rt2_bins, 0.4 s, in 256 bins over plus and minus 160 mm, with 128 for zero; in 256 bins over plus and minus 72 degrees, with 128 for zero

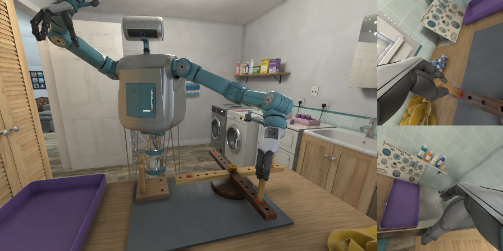R 469 -57 570, 0 0 -100, 100 0 0, 96, tips 15 -12 123, 21 106 124, 4 106 125. L 423 640 172, 3 1 -100, -99 11 -3, 10, tips 15 -35 124, 24 -59 125, 7 -61 125. Base. Camera 914 590 431, -91 -34 -25, -35 94 0

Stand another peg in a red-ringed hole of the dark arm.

0 128 128 128 128 128 128 0 128 128 128 128 128 128 128 128 128 128 129 124 128 128 128 255 128 131 129 128 127 128 128 127 129 128 128 128
